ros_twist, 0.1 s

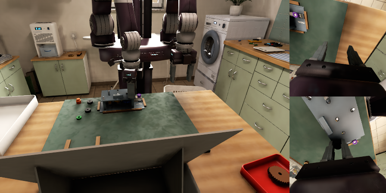R 372 -74 87, 0 0 -100, -95 31 0, 25. L 380 137 148, 0 0 -100, 0 100 0, 65. Base. Camera 1026 -135 444, -86 15 -49, 17 99 1

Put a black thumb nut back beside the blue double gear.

right_twist: {linear: {x: 0.001, y: 0.000, z: 0.000}, angular: {x: -0.04, y: 0.05, z: -2.00}}
right_gripper: {position: 0.019}
left_twist: {linear: {x: 0.000, y: 0.000, z: 0.000}, angular: {x: 0.00, y: 0.00, z: 0.00}}
left_gripper: {position: 0.065}
cmd_vel: {linear: {x: 0.000, y: 0.000}, angular: {z: 0.00}}
